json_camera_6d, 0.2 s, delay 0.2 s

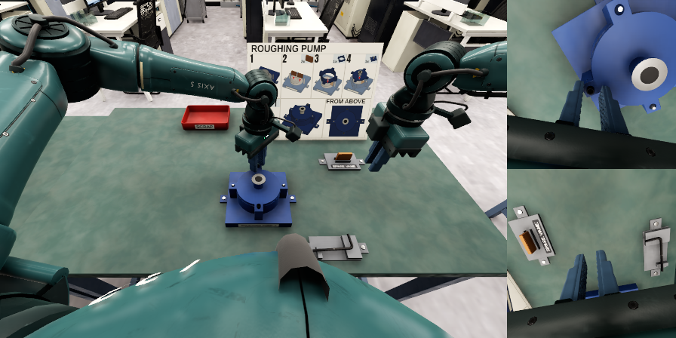R 271 -14 466, 0 66 75, 0 75 -66, 14. L 11 -14 556, 0 67 74, -64 57 -51, 22. Base. Head 10 49. Camera 487, 0 -66 -75
{"right": {"position": [0.271, -0.014, 0.466], "rotation": [1.000, 0.000, -0.001, -0.001, 0.754, -0.657], "gripper": 0.014}, "left": {"position": [0.011, -0.014, 0.556], "rotation": [0.766, 0.478, -0.430, -0.643, 0.571, -0.511], "gripper": 0.022}, "base": [0.000, 0.000, 0.000], "head": [0.170, 0.852]}

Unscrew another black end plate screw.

{"right": {"position": [0.271, -0.014, 0.467], "rotation": [1.000, 0.000, -0.001, -0.001, 0.754, -0.657], "gripper": 0.014}, "left": {"position": [0.011, -0.014, 0.556], "rotation": [-0.088, 0.744, -0.663, -0.996, -0.067, 0.058], "gripper": 0.022}, "base": [0.000, 0.000, 0.000], "head": [0.170, 0.851]}
